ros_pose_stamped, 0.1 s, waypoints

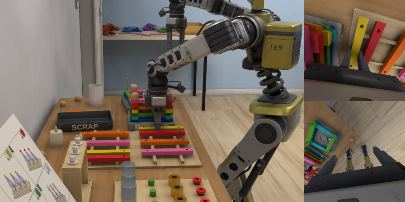R 402 -30 243, 0 0 -100, 0 -100 0, 110. L 236 432 26, 0 0 -100, -55 83 0, 21. Base. Camera -416 1614 509, 48 -83 -28, -87 -50 1
right_pose: {position: {x: 0.4024, y: -0.0302, z: 0.2431}, orientation: {x: -1.000, y: 0.000, z: 0.000, w: 0.000}}
right_gripper: {position: 0.1100}
left_pose: {position: {x: 0.2357, y: 0.4324, z: 0.0255}, orientation: {x: 0.289, y: -0.957, z: 0.001, w: 0.001}}
left_gripper: {position: 0.0208}
base: {forward: 0.0000, left: 0.0000, turn_left: 0.000}

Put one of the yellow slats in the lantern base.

left_pose: {position: {x: 0.2356, y: 0.4325, z: 0.0255}, orientation: {x: 0.289, y: -0.957, z: -0.002, w: -0.002}}
left_gripper: {position: 0.0000}
base: {forward: 0.0000, left: 0.0000, turn_left: -0.001}
